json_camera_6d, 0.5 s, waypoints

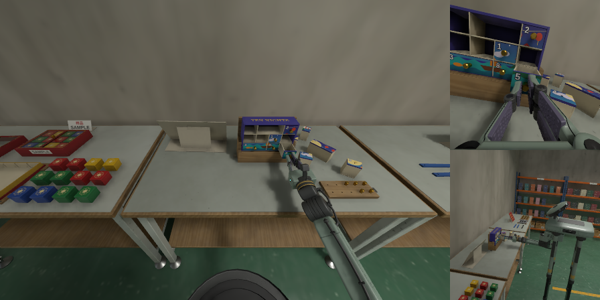R 300 38 684, 0 -63 78, 98 -15 -11, 11. Base. Head 11 39. Camera 558, 0 -78 -63
{"arm": {"position": [0.300, 0.038, 0.684], "rotation": [-0.184, -0.763, -0.619, 0.983, -0.145, -0.114], "gripper": 0.011}, "base": [0.000, 0.000, 0.000], "head": [0.197, 0.679]}

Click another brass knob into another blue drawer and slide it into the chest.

{"arm": {"position": [0.301, 0.004, 0.726], "rotation": [-0.184, -0.762, -0.621, 0.983, -0.145, -0.114], "gripper": 0.000}, "base": [0.000, 0.000, 0.000], "head": [0.196, 0.679]}
